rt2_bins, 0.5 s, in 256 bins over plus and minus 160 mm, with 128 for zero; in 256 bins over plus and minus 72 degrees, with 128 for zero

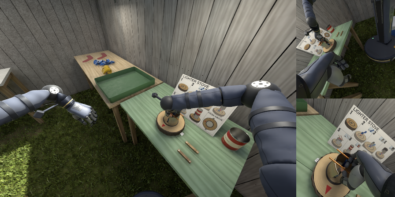R 559 -202 129, 7 2 -100, 63 -78 3, 5, tips 18 30 108, 19 57 108, 7 45 63, -10 42 56, -22 42 51. L 491 298 178, 1 3 -100, 23 97 3, 23, tips 15 -28 124, 21 -66 125, 4 -66 125, -12 -67 122, -27 -69 110. Base. Camera 135 -8 649, 75 -7 -66, -9 -100 0

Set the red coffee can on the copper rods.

0 128 127 145 128 128 128 239 127 132 127 128 128 128 128 127 136 128 127 134 128 126 134 128 128 128 128 128 128 192 128 128 128 128 128 128 128 128 128 128 128 128 128 128 128 128 128 128
